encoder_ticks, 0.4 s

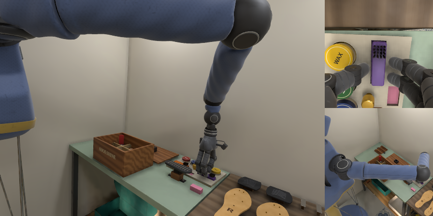R joints 95 56 -122 90 -63 3 -48, 750 -527 39, -2 0 -100, -99 14 2, 32, tips 0 -28 176, 15 26 178, -15 26 178. Torso joints 780. Base. Camera -38 -796 421, 81 57 -11, 58 -81 7
3133,2690,660,3071,1328,2084,1497,32,0,-28,176,15,26,178,-15,26,178,780,0,0,2048

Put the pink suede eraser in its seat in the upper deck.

3185,2752,668,3163,1278,2068,1499,34,0,-29,176,15,28,178,-15,27,178,780,0,0,2048
